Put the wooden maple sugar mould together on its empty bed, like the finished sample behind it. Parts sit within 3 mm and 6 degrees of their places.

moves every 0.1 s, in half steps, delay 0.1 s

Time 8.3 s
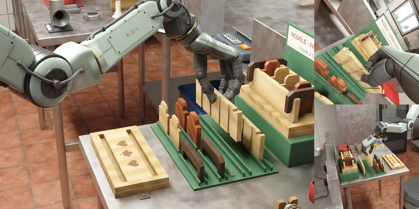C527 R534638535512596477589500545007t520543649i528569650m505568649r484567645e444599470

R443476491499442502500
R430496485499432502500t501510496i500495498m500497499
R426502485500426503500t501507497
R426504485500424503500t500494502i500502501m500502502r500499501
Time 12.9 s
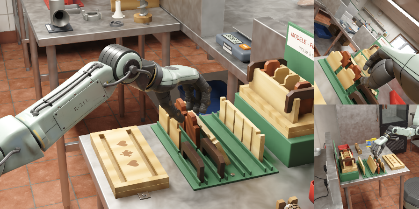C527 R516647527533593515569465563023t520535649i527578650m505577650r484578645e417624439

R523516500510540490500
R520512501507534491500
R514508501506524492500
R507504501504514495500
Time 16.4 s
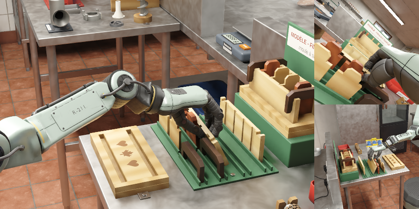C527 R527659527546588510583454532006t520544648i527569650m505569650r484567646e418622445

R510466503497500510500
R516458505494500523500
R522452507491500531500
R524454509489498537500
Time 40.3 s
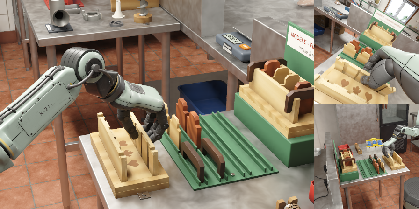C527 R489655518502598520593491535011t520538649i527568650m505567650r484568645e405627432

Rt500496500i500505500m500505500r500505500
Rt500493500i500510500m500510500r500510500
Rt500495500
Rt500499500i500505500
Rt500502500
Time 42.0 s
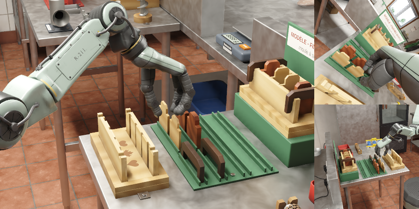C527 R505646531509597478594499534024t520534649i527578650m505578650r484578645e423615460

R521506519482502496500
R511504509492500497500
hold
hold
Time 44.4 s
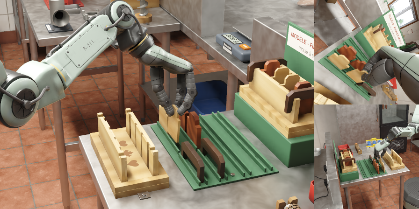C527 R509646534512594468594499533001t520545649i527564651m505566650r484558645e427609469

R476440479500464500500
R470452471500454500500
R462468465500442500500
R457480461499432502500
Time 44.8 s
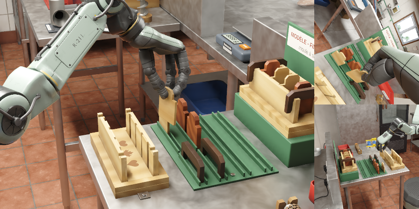C527 R502633529523594475576498565001t519545649i527564651m505566650r484558645e423616458

R455484457499426502500
R454484456500424500500
R452486454502424501500
R452484454502422501500
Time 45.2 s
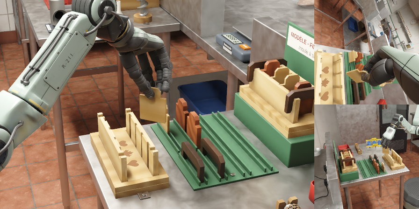C527 R493630521533594489536498593001t519545649i527564651m505566650r484558645e419621447

R455484454502422501500
R458488457500426503500
R466500463500438503500
R474514472500452503500
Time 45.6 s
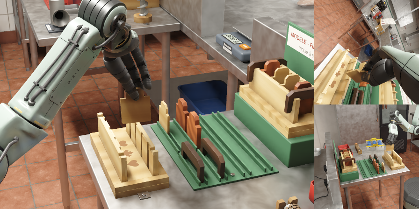C527 R484626512534593510479497598001t519545649i527564651m505566650r484558645e419624438

R486524486498472503500
R495526496498490503500
R498516499
hold
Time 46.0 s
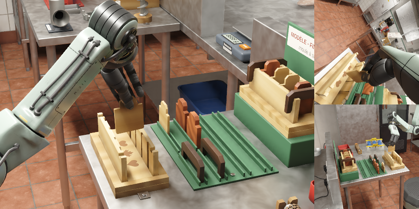C527 R481631509531594515462497593001t519545649i527564651m505566650r484558645e419624435

hold
hold
R500504500503504502500
R500508500505506504500
R500508500505508504500
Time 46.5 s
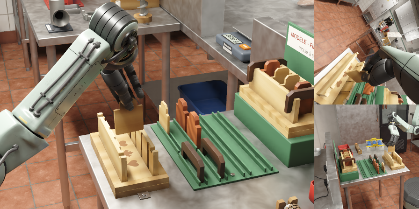C527 R481631509530594516464496593001t519545649i527564651m505566650r484558645e419624435

R500506500505508504500
R500510500
R500516500t503515495i499488495
R500518500
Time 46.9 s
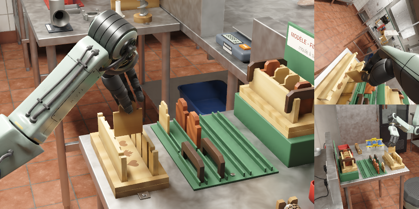C527 R481634510529594517468493595001t520545649i527564651m505566650r484558645e416625433

R500522500
R500532500
R500542500
R500546500
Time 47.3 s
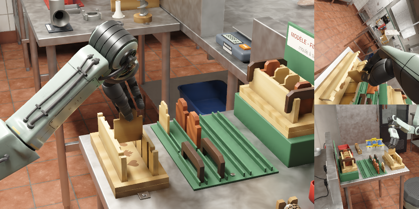C527 R481639510529594517468493595001t520545649i527564651m505566650r484558645e415626432

R498546499
R498536499
R500524500
R500510500
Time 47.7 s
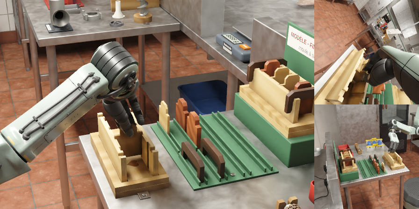C527 R480649509528594517468493595001t520545649i527564651m505566650r484558645e411627430

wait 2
Rt503511497i500491497m500497499
Rt501504499i500497499m500499500
Rt500499500i500501500m500501500
Rr500501500
Rt500499500i500501500m500501500r500502500
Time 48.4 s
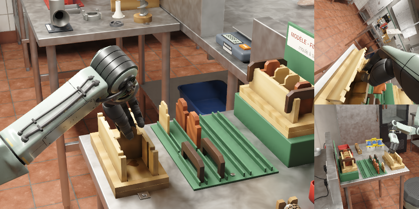C527 R481650510529594517468493594003t519544649i528565651m505566650r484558645e411627429

Rm500501500
Rt500497500i500503500m500503500r500504500
Rt500493499i500508499m500506499r500509500
Rt500491500i500513500m500509500r500511500
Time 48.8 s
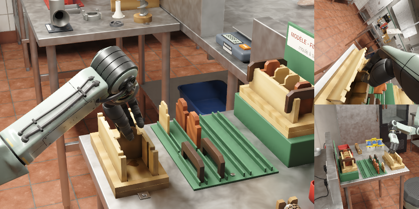C527 R480650510529594517468493595006t519542649i527567651m505568650r484561645e411627429

Ri500509499m500508500r500514500
Rt500497500r500510500
Rr500507500
R500498500
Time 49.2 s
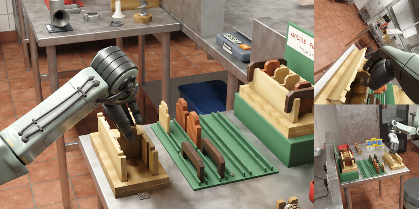C527 R480650510529594517468493595024t519534649i527578650m505577650r484576645e411627429

R500484500
R502466501500502500500
R505446509500510500500
R508442522499520502500
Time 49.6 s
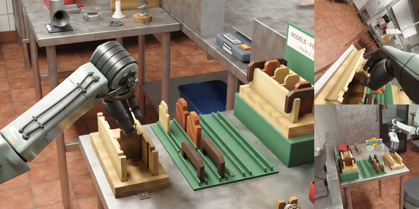C527 R481646510529594517469493595024t519534648i527578650m505578650r484578645e412627430

R518468545499540502500
R529500564496560502500
R532514569496566502500
R532514569499566502500
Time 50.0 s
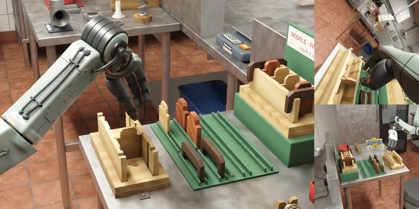C527 R485639518531595506498495600024t519534648i527578650m505578650r484578645e414625436

R531514568499564502500
R530514565499564502500
R532514563499564502500
R532514563502560501500
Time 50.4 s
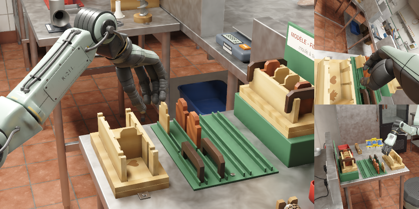C527 R492643532526596489547498588024t519534648i527578650m505578650r484578645e417621448

R530514559502558501500
R529512556500556503500
R527512552500550503500
R525512545500546500500
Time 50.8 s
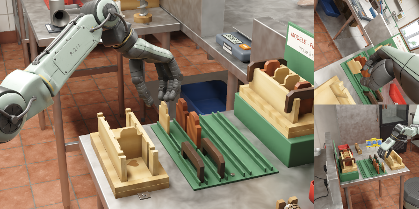C527 R498645545516596479581499558024t519534648i527578650m505578650r484578645e423612466

R518510535500536500500
R513506523502524501500
R505502509500512500500
hold
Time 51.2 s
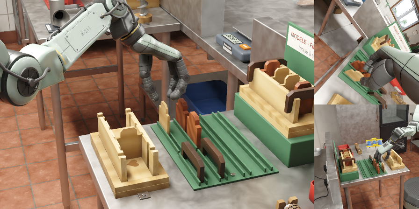C527 R502648553508597476594501534024t519534648i527578650m505578650r484578645e428602478

R500500500501500498500
hold
R500502500t500501500m500499500r500499500
R500516500t500504500i500497500m500495500r500496500
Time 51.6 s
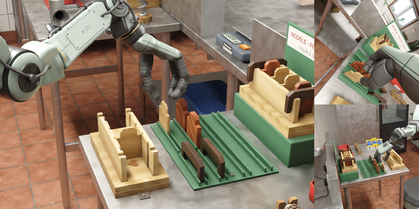C527 R502647553509597476595500532024t519534648i527578650m505578650r484578645e428601479

R500534500t500505500i500496500r500495500
R500538500m500495500r500495500
R500534500t500503500i500496500m500495500r500495500
R500522500t500503500i500496500m500495500r500495500
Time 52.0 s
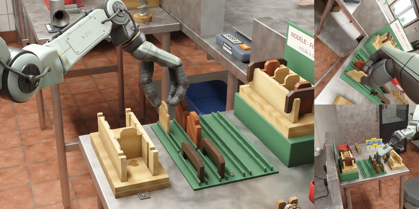C527 R502654554508597475595500532015t519539648i527574650m505572650r484573645e428601479

Rt500503500i500496500m500495500r500495500
Rt500504500i500496500m500495500r500495500
Rt500504500i500496500m500495500r500495500
Rt500504500i500496500m500495500r500495500
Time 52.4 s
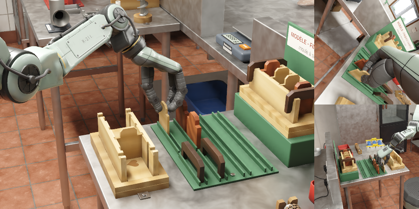C527 R502656554509597476595500532007t520542648i527570650m505567650r484568645e428601479

Rt500499500i500495500m500499499
Ri500495500
Rt500502499i500498500m500498499r500498500
R500488500t501510498i500498499m500496499r500496500
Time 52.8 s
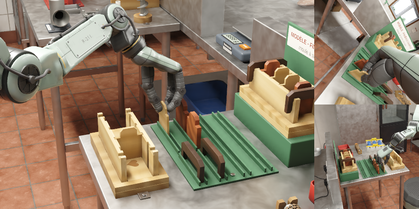C527 R502656554509597476595500532004t520541649i527565650m505565650r484563645e428601479

R500470500t501516496i499496498m500495499
R498446499t501518495i499493497m501494498
R497428498500498500500t501515495m501493497
R491430488500484500500t501515495i500490496m501492496r500499500
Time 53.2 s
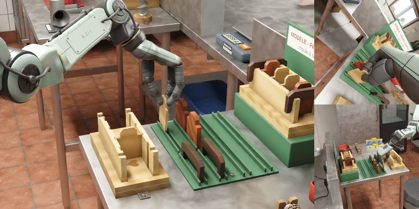C527 R502649553509597476595500532001t520545649i527566650m505564651r484559646e428601479

R483442476500468500500
R478452470500462500500
R472462465500454500500
R467478458500442500500
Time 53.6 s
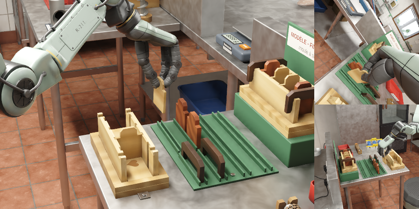C527 R499636549514597479586499551000t520545649i528566650m505564651r484558646e426607472

R463486453500434500500
R460486448500430500500
R459484445500428500500
R459484442499426502500
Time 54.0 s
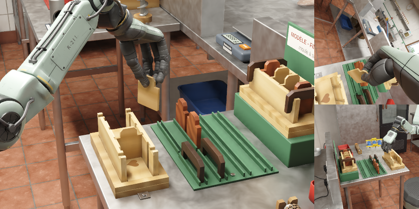C527 R491631540523596488552498585000t520545649i528566650m505564651r484558646e422617457

R459484442500424503500
R461486443500424503500
R463490447500428503500
R469504455500440503500
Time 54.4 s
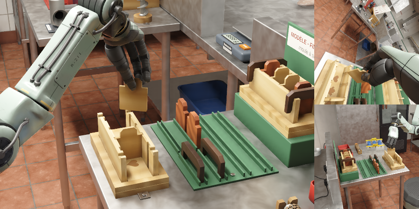C527 R482627528527596503497497600000t520545649i528566650m505564651r484558646e422621446

R479516468500456503500
R490524484500476503500
R497524495
R498514499498500503500
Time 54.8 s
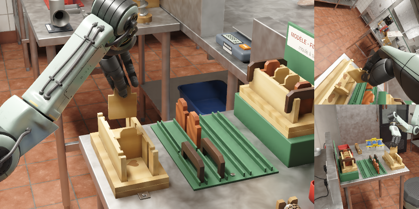C527 R477630521524596513464496593000t520545649i528566650m505564651r484558645e423621442

hold
hold
R500504500500496497500
R498506499501494496500t500514495m501491496
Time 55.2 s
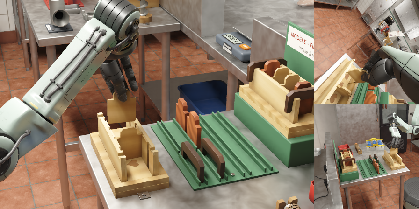C527 R477631521523597512464497593000t520545649i528566650m505564651r484558645e423622442

R498508499501494496500
R498508499501494496500
R500510500
R500514500
